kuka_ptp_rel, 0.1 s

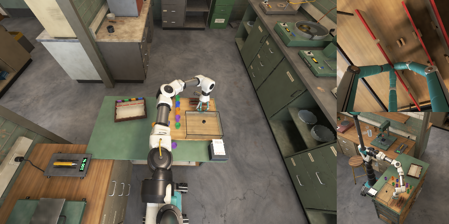R joints 98 87 103 58 -111 -80 8, -285 -713 41, 0 21 -98, -86 -50 -11, 0, tips 0 -5 198, 7 4 199, -4 3 199. Torso joints 439. Base. Head -88 58. Camera -23 -84 1050, 2 -52 -85, -100 -3 0

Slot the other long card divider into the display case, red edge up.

PTP_REL {A1 -1.42, A2 -0.61, A3 -2.21, A4 0.62, A5 2.09, A6 -2.88, A7 -0.93}
GRIP(15.8)
